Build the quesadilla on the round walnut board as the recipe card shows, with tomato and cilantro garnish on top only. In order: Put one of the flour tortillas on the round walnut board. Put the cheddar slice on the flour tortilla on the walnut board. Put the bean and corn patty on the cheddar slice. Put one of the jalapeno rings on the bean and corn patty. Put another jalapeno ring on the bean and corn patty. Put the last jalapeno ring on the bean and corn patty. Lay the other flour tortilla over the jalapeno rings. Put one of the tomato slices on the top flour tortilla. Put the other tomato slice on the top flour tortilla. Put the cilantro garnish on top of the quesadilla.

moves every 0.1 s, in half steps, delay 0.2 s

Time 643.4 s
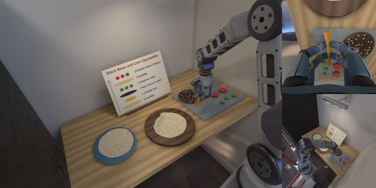C535 R567648436500600500448500585003t518490645i518509644m482509645r482491645e583532361

hold
hold
hold
hold
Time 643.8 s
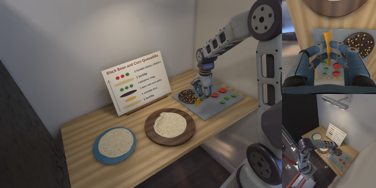C535 R567648436500600500448500585003t518490645i518509644m482509645r482491645e583532361

hold
hold
hold
R459500488500490500500
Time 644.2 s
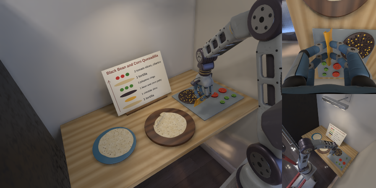C535 R567648436500600500448500585003t518490645i518509644m482509645r482491645e583532361

R417502475500480500500
R393502469500474500500
R396502468500474500500
R394502467500474500500
